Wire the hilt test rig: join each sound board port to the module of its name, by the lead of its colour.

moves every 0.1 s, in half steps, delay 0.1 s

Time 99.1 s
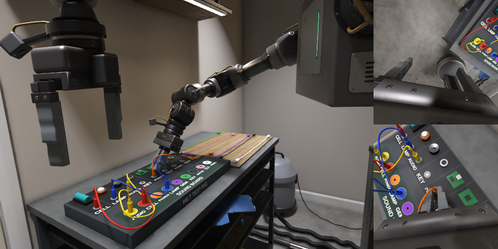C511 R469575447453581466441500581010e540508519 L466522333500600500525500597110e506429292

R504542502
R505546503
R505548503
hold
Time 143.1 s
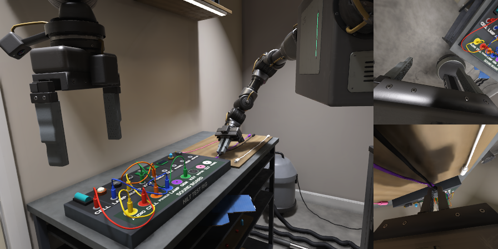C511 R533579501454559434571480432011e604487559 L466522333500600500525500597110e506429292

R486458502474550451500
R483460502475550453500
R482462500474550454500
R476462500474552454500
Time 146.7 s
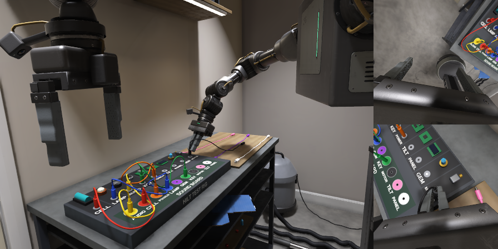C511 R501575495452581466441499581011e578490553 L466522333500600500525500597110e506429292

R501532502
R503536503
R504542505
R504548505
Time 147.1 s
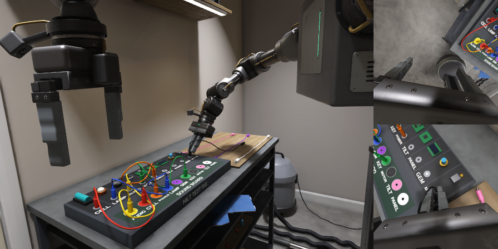C511 R501576495451580465441499581011e579492553 L467522332500600500525500597110e506429292

R504548505
hold
hold
hold
R503522503e482496494
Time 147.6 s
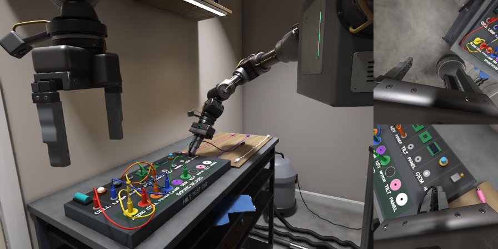C511 R501577495451579465441499581011e579493553 L467522332500600500525500597110e506429292

R501504502
R501498502
R500492500
R501492502
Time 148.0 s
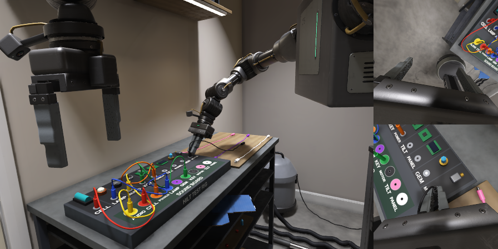C511 R501577495454582466441500580011e577491553 L466523333500600500525500597110e506429292

L503498500
hold
hold
R501492502500502500511
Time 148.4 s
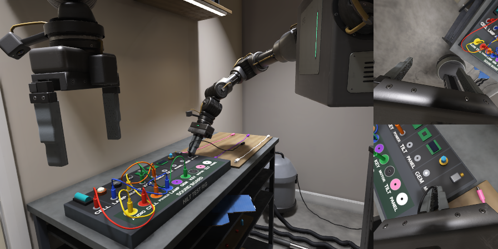C511 R501577495454582466441500581011e577491553 L466522333500600500525500597110e506429292

hold
R501492502500500500500
hold
hold
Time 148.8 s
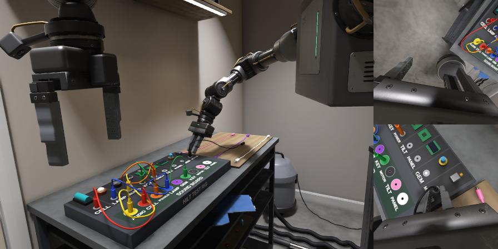C511 R501576495454582466441500581022e577490553 L466522333500600500525500597110e506429292

hold
R504494502
R511480506
R524466519
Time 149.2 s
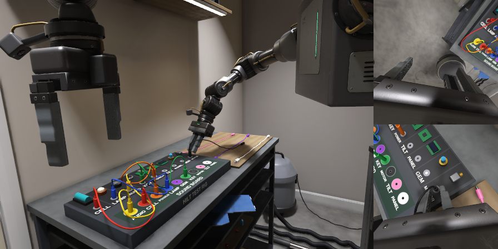C511 R502575495454582466441500581022e578489554 L466523333500600500525500597110e506429292

R538454528
R551450541505498496500
R563450548509496487500
R571456558517492477500
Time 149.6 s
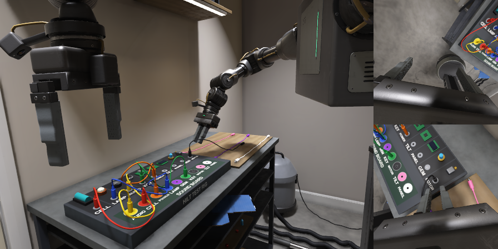C511 R512565503457585468440500580022e588482558 L466522333500600500525500597110e506429292

R574466561525490468500
R576476564531488463500e487452500
R578486565533488461500
R579494567533488461540
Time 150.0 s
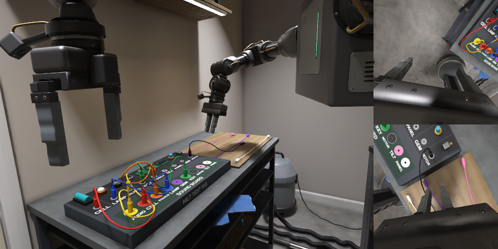C511 R526560515479596483434500575022e589473559 L466522333500600500525500597110e506429292

R580502568534488460540
R577506568535488461540e461472489
R577512568537488463539e454464487
R576514566538488464500e445462482
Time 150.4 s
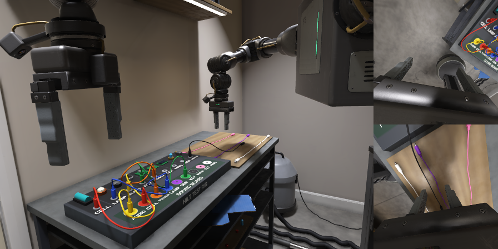C511 R542560528505600505428500570060e584468557 L466522333500600500525500597110e506429292

R576518566538488464500e438468477
R575518565539486466500e432476474
R576524566541486467500e434502473
R567526559539486469500e422512465 L500498500
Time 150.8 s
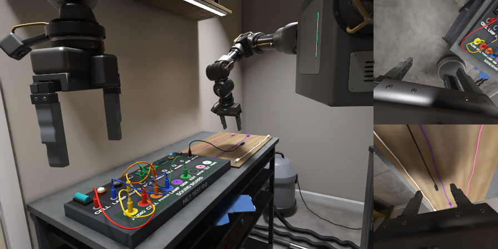C511 R557564541526591532422500563070e572464553 L466522333500600500525500597110e506429292

R559534552539488469500e408526455
R544536539537488473500e404546448
R528536523531492478500e415558444
R513528509522494486500e435548453
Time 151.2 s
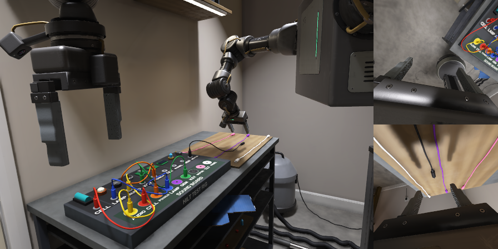C511 R567571550538575555418500557070e555472544 L466523333500600500525500597110e506429292

hold
hold
hold
R500500500
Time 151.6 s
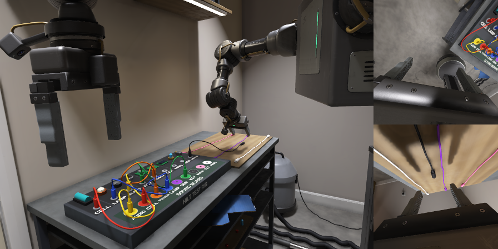C511 R567573550539571559417500556070e551475540 L466522333500600500525500597110e506429292

R501508502502502499460
R506544510506508495460
R513576518511514491460
R513570515509512492462
